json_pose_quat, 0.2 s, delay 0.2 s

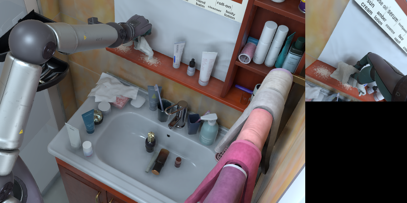R 694 310 546, 31 15 -94, 85 39 34, 0, tips 15 36 124, 24 48 125, 6 51 126, -10 43 56, -22 42 51. Camera 113 -543 1542, 37 47 -80, 82 -57 4
{"arm": {"position": [0.694, 0.310, 0.546], "rotation": [0.090, 0.532, 0.828, 0.149], "gripper": 0.000, "thumb": [0.015, 0.036, 0.124], "index": [0.024, 0.048, 0.125], "middle": [0.006, 0.051, 0.126], "ring": [-0.010, 0.043, 0.056], "little": [-0.022, 0.042, 0.051]}}

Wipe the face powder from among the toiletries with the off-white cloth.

{"arm": {"position": [0.715, 0.329, 0.543], "rotation": [0.114, 0.516, 0.829, 0.183], "thumb": [0.021, 0.081, 0.099], "index": [0.016, 0.026, 0.113], "middle": [0.004, 0.028, 0.111], "ring": [-0.010, 0.042, 0.057], "little": [-0.021, 0.042, 0.051]}}
